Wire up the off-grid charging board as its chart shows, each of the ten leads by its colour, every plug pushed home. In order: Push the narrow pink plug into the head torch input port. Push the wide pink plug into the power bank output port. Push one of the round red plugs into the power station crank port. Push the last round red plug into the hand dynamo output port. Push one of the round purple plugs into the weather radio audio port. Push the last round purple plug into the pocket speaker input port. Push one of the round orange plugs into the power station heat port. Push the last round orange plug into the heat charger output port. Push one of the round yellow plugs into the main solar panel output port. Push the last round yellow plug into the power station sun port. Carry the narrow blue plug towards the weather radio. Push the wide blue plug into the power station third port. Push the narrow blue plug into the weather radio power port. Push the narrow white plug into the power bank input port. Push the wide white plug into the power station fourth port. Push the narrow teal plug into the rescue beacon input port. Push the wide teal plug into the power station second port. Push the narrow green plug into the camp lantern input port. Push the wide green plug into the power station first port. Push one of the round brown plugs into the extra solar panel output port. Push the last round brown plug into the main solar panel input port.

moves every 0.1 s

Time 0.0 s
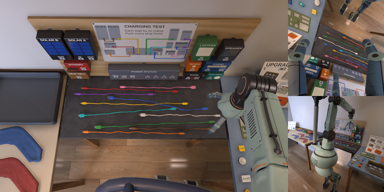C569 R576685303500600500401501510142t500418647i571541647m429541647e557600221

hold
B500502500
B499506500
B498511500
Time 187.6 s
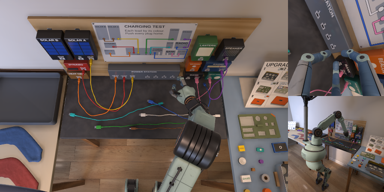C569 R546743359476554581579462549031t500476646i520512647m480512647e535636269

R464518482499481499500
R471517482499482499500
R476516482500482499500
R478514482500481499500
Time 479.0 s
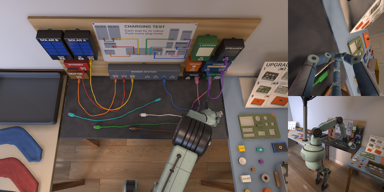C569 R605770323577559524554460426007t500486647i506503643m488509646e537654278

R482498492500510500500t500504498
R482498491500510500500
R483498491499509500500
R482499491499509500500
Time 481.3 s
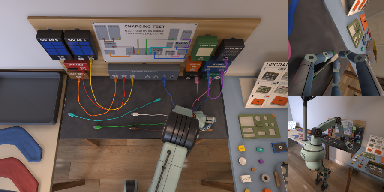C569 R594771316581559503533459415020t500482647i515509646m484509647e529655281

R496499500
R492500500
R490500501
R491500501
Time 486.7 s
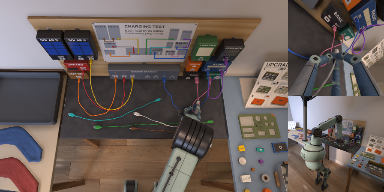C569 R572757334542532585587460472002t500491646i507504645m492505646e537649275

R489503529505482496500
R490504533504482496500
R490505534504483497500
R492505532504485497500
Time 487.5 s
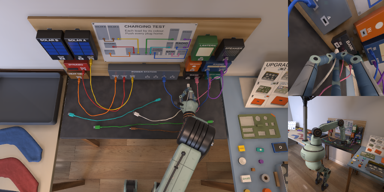C569 R565760359509521597589454501002t500491646i507504645m492505646e543663279

R501503517501496499500t500507497i493496496m510494494
R501502511t500505497i495497497m508495495
R500501505500499500500
hold
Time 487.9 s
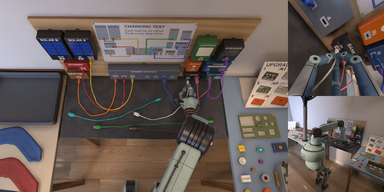C569 R565761363506520598588453504002t500491646i507503645m492505646e543666280

hold
hold
R500500501
hold
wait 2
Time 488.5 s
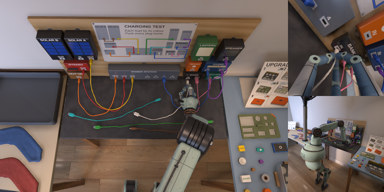C569 R565761363506520598588453504002t500490646i507503645m492505646e543666280

R501501503501500499500
R501501506501501498500
R501501506
R501501504
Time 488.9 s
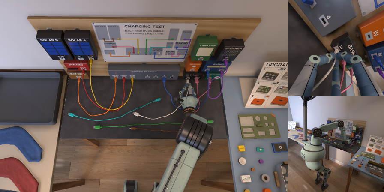C569 R566761365508519598588452503002t500490646i507503645m492505646e543667280

R501501503
R501501504
hold
R500500504t500507497i493497497m510495495
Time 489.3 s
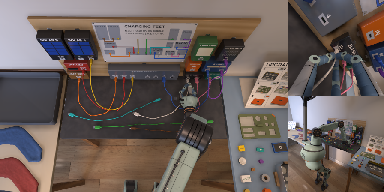C569 R566762366508519598588452503002t500490646i507503645m492504646e543668280

Rt500508497i492496496m511494494
Rt500509496m512494493
Ri491496495
hold
Rt500510495i489495494m513492492
R501500504t500512494i487493492m516491490
R501500505m517491489
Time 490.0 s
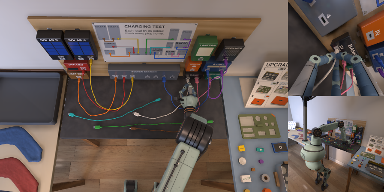C569 R566762366508519598588452503001t500491646i507503645m492505647e543668280

R500500506i486493492
R500500507
hold
hold
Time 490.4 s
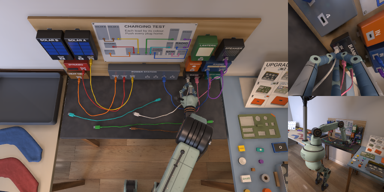C569 R566762366508519598588452503001t500491646i507504645m492505647e543668280

R500500507
R500500508
R500500509
R500501508
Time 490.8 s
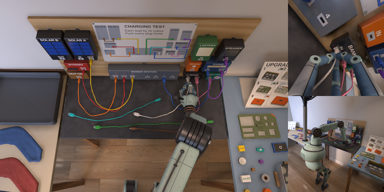C569 R566762367508519598588452503001t500491646i507503645m492505647e543668281

R500500509
R500500510
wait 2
R500500507t500510494i489494493m515492490
R500500505t500501497i497499497m505497495
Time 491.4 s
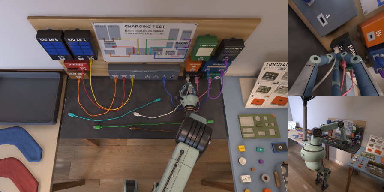C569 R566762367508520598588452503001t500491646i507503645m492505646e542668281

R500500504t500492500i507505501m495503499
Rt500489501i511507502m491506500
R500500502t500488502i512508503m490506501
R500501499i507504502m491506502
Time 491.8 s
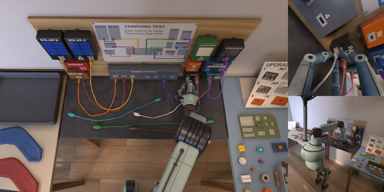C569 R566762368508519598588452503024t500479646i517510646m483510646e542668281

Rt500498501m497502501
R500500498t500501500
R500499497m501499500
R500497495500499500500i499500500m501499500
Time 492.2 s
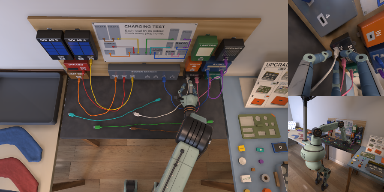C569 R566761367507519598588452503026t500479647i518511647m481511647e543668281

R500494492499496499500
R500491489498493499500
R499489486497491498500
R496489485496490498500t500499500i501500500m499500500
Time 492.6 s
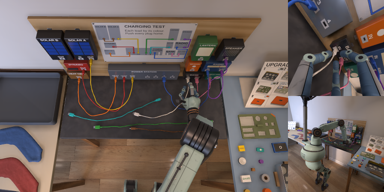C569 R565757361498523597586450514025t500479647i518511647m482510647e546663277

R488490485496488498500
R478492483495486497500t500498500i502501500m498501500
R470494480495485497500
R464495479495483497500t500498500i502501500
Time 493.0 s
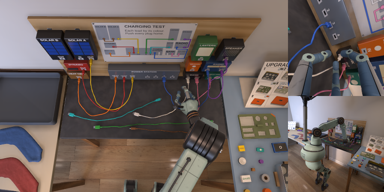C569 R554754353479530593579449534029t500477647i519511647m480511647e546655273

R462497479494482497500m499501500
R461499479494482497500
R461500480495482497500
R461502480495482497500
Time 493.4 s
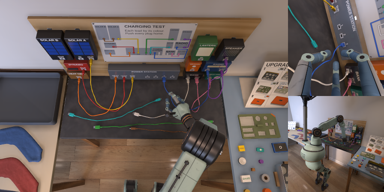C569 R537754344458539582564449557031t500476647i520512647m479512647e544648272

R461503479494482497500
R461503479494482497500
R460504479495482497500
R461505480495482497500
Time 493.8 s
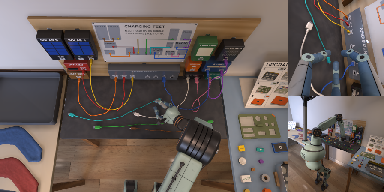C569 R519756334441547566545451575031t500476647i520512647m479512647e539644271

R461507480495482497500
R461509480495482497500
R464509482495483497500
R468509484495485497500
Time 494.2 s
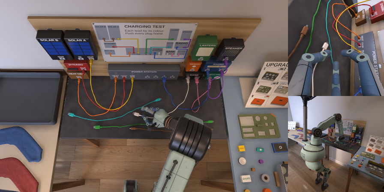C569 R505759326430553548525455586031t500476647i520512647m479512647e533643274

R476509490496488498500
R483509495497490499500
R489510499498491499500
R492510501498493499500
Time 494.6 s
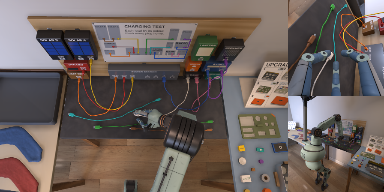C569 R496764323425557533508459591031t500476647i520512647m479512647e530646276

R494509502498494499500
R495508502499495499500
R497506501499497499500
R499503501
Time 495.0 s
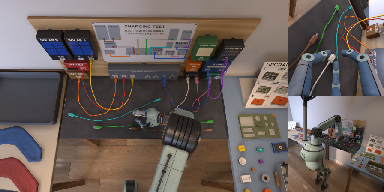C569 R494767323424559527502461592031t500476647i520512647m479512647e528649279

R499501500500499500500
hold
hold
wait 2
R501505506500499500500
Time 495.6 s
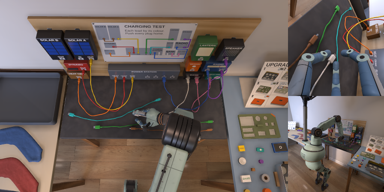C569 R494767323423559526501460592031t500476647i520512647m479512647e528649279

R501510511500497500500
R501511510
R500509505
R499508502
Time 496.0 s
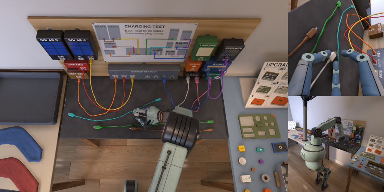C569 R494772327423559524499461592031t500476647i520512647m479512647e529655281

R499508501t500506500i495497500m505497500
R499506500t500504499i498499499m502499499
Rt500504498i493496497m506496497
R500503501t500506497i489494495m509493495
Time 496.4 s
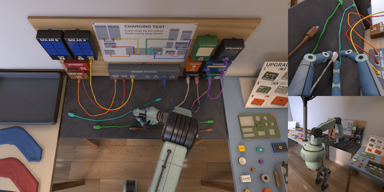C569 R494774327423558524499461592022t500482645i517510646m484511646e529656282

Rt500507498i489494496m510493496
R500502500
Rm507493497
Rm506491496
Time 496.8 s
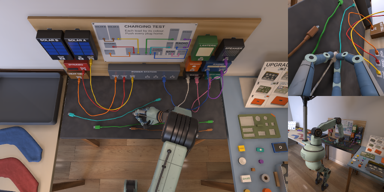C569 R494774327423558524499461592011t500485645i506504642m487511645e529657282

hold
hold
R500491501t500508496i495497497m511488492
R500481501500501500500t500510495i493496495m514486490
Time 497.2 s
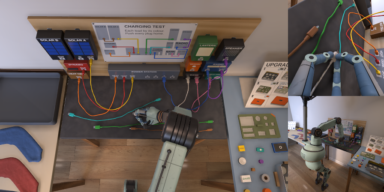C569 R494773327423559524499461592009t500484645i505503641m487511645e529656282

R504478500500505500500t500510496i495497497m512487493
R508480500500510500500t500506498i504502503m505490497
R510484501500514500500t500508497i503502503m506489496
R511487501500517500500t500509496i501500501m507488495
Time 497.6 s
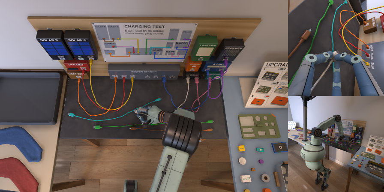C569 R496765328426559532508461592008t500484646i503502640m488510645e528647277

R513488501500518500500t500506497i503502501m503491497
R514487502500518500500
R515488503500517500500m503491497
R518488504500517500500
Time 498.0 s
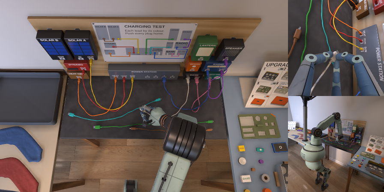C569 R502760329437559551532461586011t500483646i507504642m487509646e528639273

R521488505500518500500
R524487507500518500500
R527487508501518500500
R529486510501518500500
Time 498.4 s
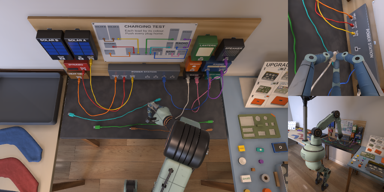C569 R514753333455558567556460572012t500483646i507505642m486509646e529634268

R529487510500518500500i499499500m505491496
R529488512500518500500i500499500
R529491517500518500500t500507497i498499499m506490495
R528496523501517499500t500509496i497498498m508489494
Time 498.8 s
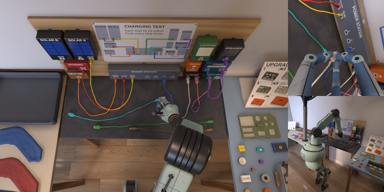C569 R528748338474558577574461555011t500483646i507504642m486509646e528630265

R527502532501517499500t500511495i495497497m510488493
R524507538501517500500t500512495i494497497m512488492
R520509539502515500500t500513494i494497497m514486491
R515509535502512499500t500513493i495497497m514485489
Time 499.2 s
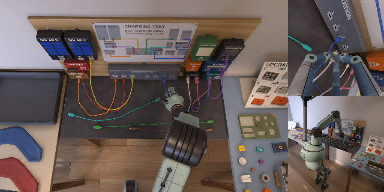C569 R539750354493557582585460535006t500484646i501501639m487510646e527635270

R511508529501508499500
R505507523501505500500i499499499
R502505519
R500504516
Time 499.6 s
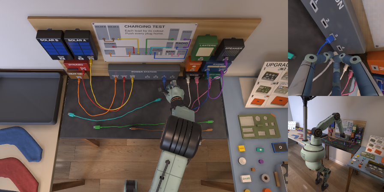C569 R542753365500556583587459528005t500484645i500500639m487509645e526642275

R500503510t500509496i504502502m507487494
R499502504
R499500502i503502502
Rt500506497i505503503m503491497
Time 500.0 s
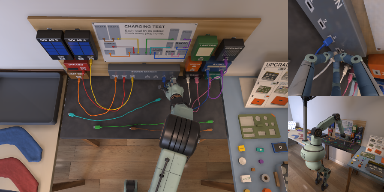C569 R542754367500556583587459527008t500484646i503502640m487509646e526643276

hold
hold
hold
R500500503496502498500
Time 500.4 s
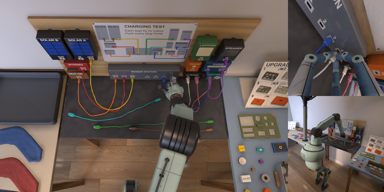C569 R542754367500556583587459527012t500484646i507504642m485509646e526643276

R500500506493505497500
R500501506495504497500i499499500m507491496
R502503504t500506498i500500501m506492496
R503503503
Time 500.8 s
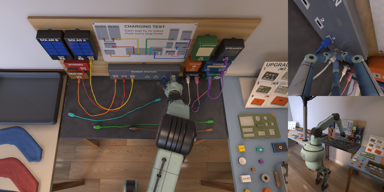C569 R543755370506561579587457526012t500484646i507504643m485509646e523643277

R502502502
R500501503i500500499
R500501505i499499499m507491496
R500500506t500508496i497498497m509491494
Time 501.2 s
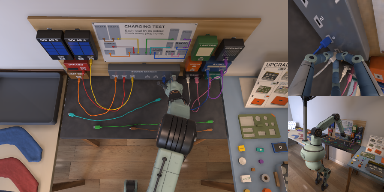C569 R543756370506561579587458526012t500483646i507504643m485508646e524644277

R500500506t500510495i496498497m511490493
Rt500508496i498499499m510492494
Rt500510496i498499500m511491494
Rt500511495i497499499m513490493
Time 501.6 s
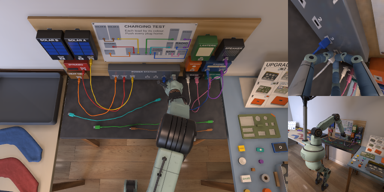C569 R543756371506561579587458526009t500484646i504502641m485508646e523644277

Rt500512494i495497497m515489491
R500501503500499500500t500516492i492496494m519486488
R501501506500496500500t500517491i492495494m520485486
R502500508500495500500i495497496m520484486
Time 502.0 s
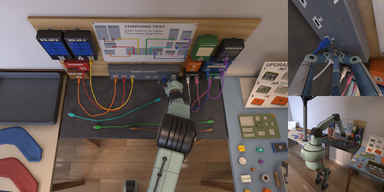C569 R543756372504562579586458528006t500485645i499499637m486509645e524644277

R500500508501502500500i496498497
R497501507501510500500i497498498
R499502507503504500500
R502502507503494500500
